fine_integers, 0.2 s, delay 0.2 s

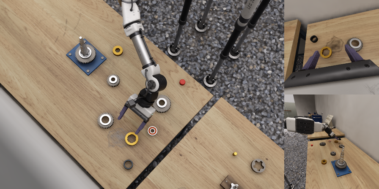R 882 134 93, 72 4 -69, 6 -100 0, 84. Base. Camera 1119 390 1528, -24 -20 -95, -69 72 2
88245,13423,9324,-28673,-880,-12264,8380,0,0,0

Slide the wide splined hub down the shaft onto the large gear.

88634,16880,7799,-28526,-1071,-12292,8380,0,-3,0
